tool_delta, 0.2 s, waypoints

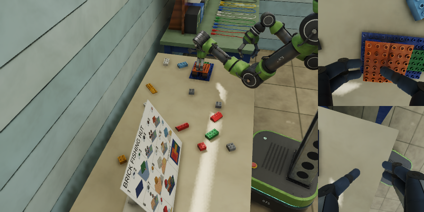R 501 861 1374, 0 100 0, 100 0 6, 45, tips 0 -31 145, 12 31 146, -12 31 146. L 218 917 1338, -2 100 -3, 30 3 95, 32, tips 0 25 129, 12 -24 130, -12 -24 130. Base. Camera 1724, -3 67 74, 100 4 0

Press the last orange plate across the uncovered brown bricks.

R500499500500500499501t500501500i500499500m500500500 L500500502500500500493t500496500i500504500m500505500 B500501500
